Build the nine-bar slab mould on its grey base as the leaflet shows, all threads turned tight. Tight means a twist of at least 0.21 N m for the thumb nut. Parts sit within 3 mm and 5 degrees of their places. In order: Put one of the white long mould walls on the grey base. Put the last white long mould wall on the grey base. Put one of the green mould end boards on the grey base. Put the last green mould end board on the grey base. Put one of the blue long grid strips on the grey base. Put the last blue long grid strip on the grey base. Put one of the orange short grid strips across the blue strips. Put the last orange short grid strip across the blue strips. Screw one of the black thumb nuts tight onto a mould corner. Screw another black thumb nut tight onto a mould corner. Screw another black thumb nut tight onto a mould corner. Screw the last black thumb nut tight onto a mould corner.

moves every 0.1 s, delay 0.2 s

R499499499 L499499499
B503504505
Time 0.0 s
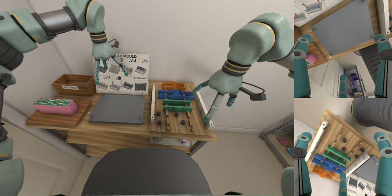C546 R565576320500600500400500499142t500418647i571541647m429541647e625540294 L453568365500600500600500501142t500582647i571459647m429459647e406520313 E499545

B511514518
B520527534
L492502503 B528538546
B531543553
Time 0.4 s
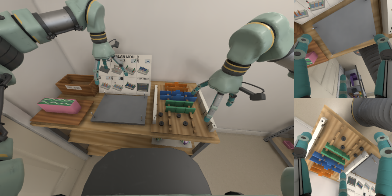C546 R564576321499600500400499499142t500418647i571541647m429541647e623540296 L452567366499600500600501501142t500582647i571459647m429459647e404520315 E499545

B531543553
B527537545
R507497491 B519525531
B508511515
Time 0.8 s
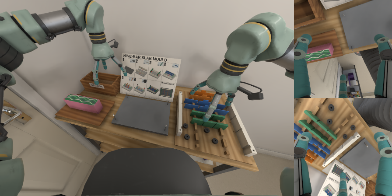C546 R564576320500600499400500499142t500418647i571541647m429541647e629540289 L453569365501600499600499501142t500582647i571459647m429459647e411520311 E499545

hold
hold
hold
hold
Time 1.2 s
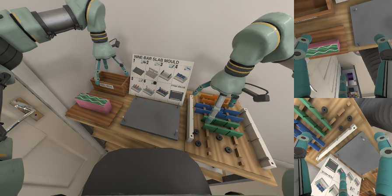C546 R566576319500600500400500499142t500418647i571541647m429541647e628540292 L454568364500600500600500501142t500582647i571459647m429459647e408519312 E499545

hold
hold
hold
hold
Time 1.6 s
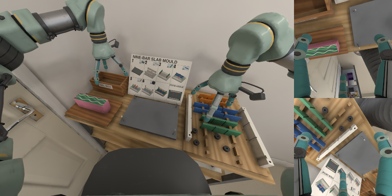C546 R564576321500600499400500499142t500418647i571541647m429541647e625540294 L453568365500600499600500501142t500582647i571459647m429459647e407520313 E499545

hold
hold
hold
hold
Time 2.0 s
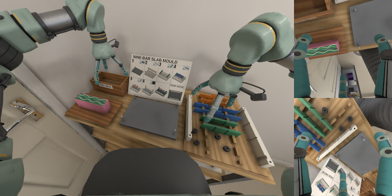C546 R565576320500600500400500499142t500418647i571541647m429541647e625540294 L453568365500600500600500501142t500582647i571459647m429459647e406520313 E499545

E499500
E483503
E455508
E424514
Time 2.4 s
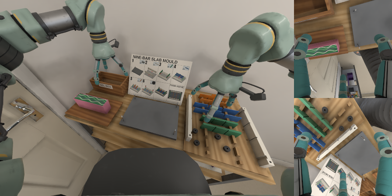C546 R564576321500600500400500499142t500418647i571541647m429541647e625540294 L453568365500600500600500501142t500582647i571459647m429459647e406520313 E499545

E406517
E409516
E434512
hold
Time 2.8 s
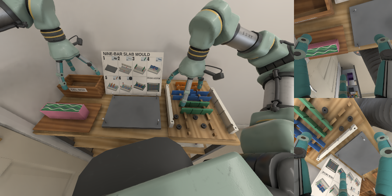C549 R536575337500600500405500469142t500418647i571541647m429541647e601539330 L416567346500600500595500531142t500582647i571459647m429459647e387519282 E482548

hold
hold
hold
hold
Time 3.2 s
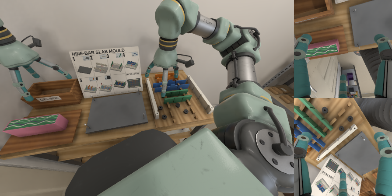C551 R518575342500600500412500453142t500418647i571541647m429541647e584539346 L398567330500600500588500547142t500582647i571459647m429459647e380519262 E472550

hold
R510503503500501500500t500502500i499499500m501499500 L501497481
R522508508500503500500t500510500i492495500m508495500 L501496463
R537514514500505500500t500512500i490494500m510494500 L502494444
R548518518501506500500t500510500i491495500m509495500 L503493433
R555522522501507500500t500507499i491495499m509495499 L503493427
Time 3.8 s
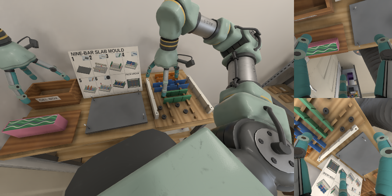C551 R520576343500600499411500454141t500422647i568539647m432539647e586540345 L398567325500600500588500547142t500582647i571459647m429459647e378518258 E472550

R558524524500507500500t500506500i491495500m509495500 L502493426
R559524525500508500500t500505500i491495500m510495500 L502493426
R559524525500508499500t500506500i490494500m510494500 L502493426
R559524525501508499500t500507500i490494500m510494500 L502494426
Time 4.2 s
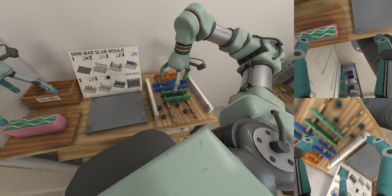C551 R534582349500600500408499460116t500433647i557533647m443533647e602545336 L398565306500600500588500547142t500582647i571459647m429459647e369519240 E472550

R558524524501507499500t500508500i490494500m510494500 L502494426
R559524524501507499500t500508500i490494500m510494500 L502494431
R559524524501507499500t500508500i490494500m510494500 L502495441
R559524524501508499500t500508500i489494500m510494500 L501496460
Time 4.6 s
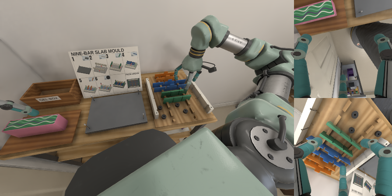C551 R555591359500600499405499469090t500442647i544525647m456525647e615549324 L399563280500600500588500547142t500582647i571459647m429459647e364521221 E472550

R557525524501508500500t500508500i491495500m506497500 L501498479
R552531523500507500500t500511500i495497500m505497500
R545537519500506500500t500512500i497498500m504498500
R532536513t500508500m501499500
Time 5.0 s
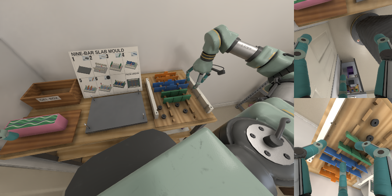C551 R575600367500600500403500477066t500452647i532518647m467519647e621551316 L399561265500600500588500547142t500582647i571459647m429459647e363524209 E472550

R518531506t500508498i488493496m513493496
R508519501t500503500i499500500m501499500
Rt500510498i490494497m511494497
R500502499t500501501i505503502m495503502
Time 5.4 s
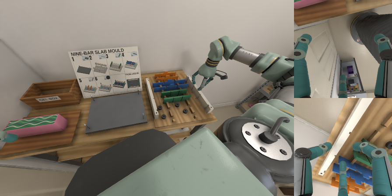C551 R587612372500600499402499482051t500464646i527515646m472516646e623552312 L399561264500600500588500547142t500582647i571459647m429459647e363524208 E472550

Ri505503501
Rm494504501
hold
hold
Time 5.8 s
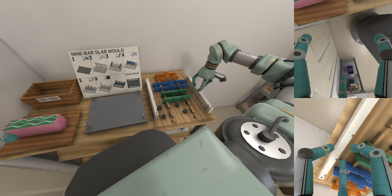C551 R587614373500600500402500482045t500468646i526515646m474515646e624552312 L399561264500600500588500547142t500582647i571459647m429459647e363524208 E472550

Rm499500500
R500497498 L500498497
R500496497
hold
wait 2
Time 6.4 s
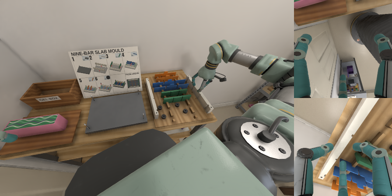C551 R587614372500600500402500482051t500467647i529517647m471517646e624552312 L399561264500600500588500547142t500582647i571459647m429459647e363524208 E472550

hold
R500507500
R500516500
R500523500
R500523500
